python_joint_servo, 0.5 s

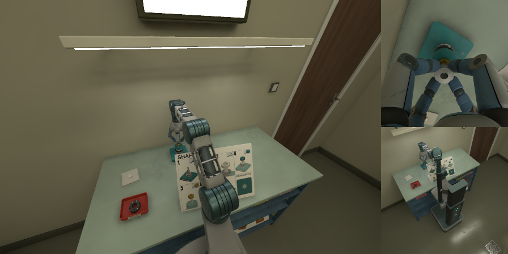R joints 13 -17 42 57 2 81 -162, 711 -4 150, 0 -1 -100, -96 27 0, 26, tips 0 -23 156, 23 0 157, 0 22 157, -23 0 157. Torso joints 586. Base. Camera 24 135 727, 79 -26 -56, -32 -95 0
arm.servo_j([0.225, -0.301, 0.728, 0.996, 0.040, 1.415, -2.833])
arm.gripper.move(0.026)
arm.move_thumb(0.000, -0.023, 0.156)
arm.move_index(0.023, 0.000, 0.157)
arm.move_middle(0.000, 0.022, 0.157)
arm.move_ring(-0.023, 0.000, 0.157)
torso.move(0.586)
base.move(0.000, 0.000, 0.000)

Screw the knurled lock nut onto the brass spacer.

arm.servo_j([0.183, -0.239, 0.727, 1.056, 0.007, 1.358, -2.347])
arm.gripper.move(0.012)
arm.move_thumb(0.000, -0.001, 0.144)
arm.move_index(-0.012, 0.001, 0.135)
arm.move_middle(0.001, -0.014, 0.134)
arm.move_ring(0.011, 0.001, 0.135)
